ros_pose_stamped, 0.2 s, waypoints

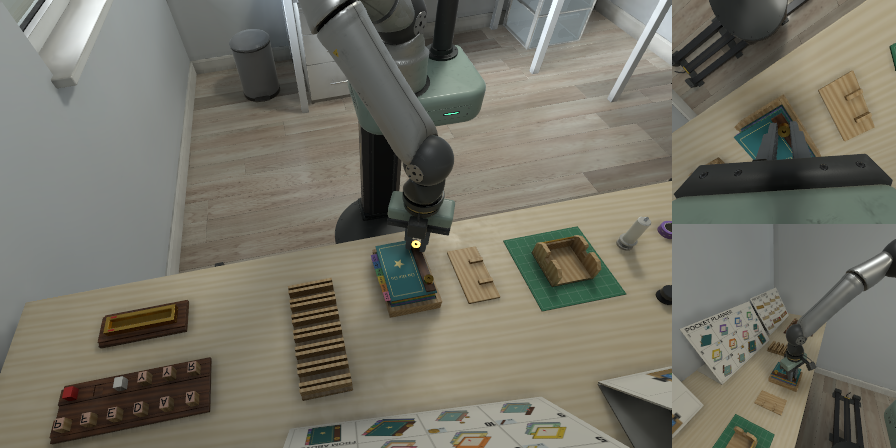R 488 -69 70, 0 0 -100, 42 91 0, 17. Base. Camera 918 -245 717, -62 3 -78, 15 99 -8
pose: {position: {x: 0.4880, y: -0.0687, z: 0.0700}, orientation: {x: -0.217, y: -0.976, z: -0.001, w: 0.002}}
gripper: {position: 0.0168}
base: {forward: 0.0000, left: 0.0000, turn_left: 0.000}

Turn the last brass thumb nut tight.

pose: {position: {x: 0.4886, y: -0.0694, z: 0.0702}, orientation: {x: -0.622, y: -0.783, z: 0.000, w: -0.001}}
gripper: {position: 0.0101}
base: {forward: 0.0001, left: -0.0006, turn_left: 0.000}
